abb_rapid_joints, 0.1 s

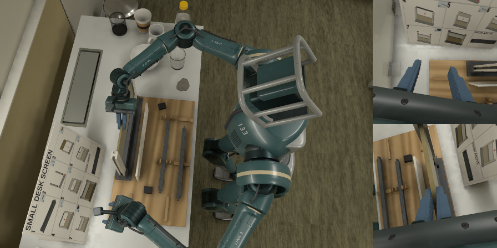R joints 96 21 -99 70 -58 62 -50, 562 -5 233, 0 54 -84, 100 0 0, 7. L joints 71 66 -62 102 73 -73 -157, 549 339 253, 52 -10 -85, -19 -98 0, 50. Torso joints 379. Base. Camera 317 510 1443, -1 -41 -91, -100 -8 4
T_ROB_R: MoveAbsJ [95.7,21.4,-99.2,69.6,-58.3,62.3,-49.6], vmax, fine, tool0;
T_ROB_R: g_MoveTo 7.5;
T_ROB_L: MoveAbsJ [71.4,66.3,-61.9,102.2,73.0,-72.8,-156.7], vmax, fine, tool0;
T_ROB_L: g_MoveTo 49.6;
Set_torso [379.3];
Set_base [0.0,0.0,0.0];

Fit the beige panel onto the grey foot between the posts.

T_ROB_R: MoveAbsJ [92.0,21.1,-100.1,69.2,-60.0,59.3,-51.0], vmax, fine, tool0;
T_ROB_R: g_MoveTo 0.5;
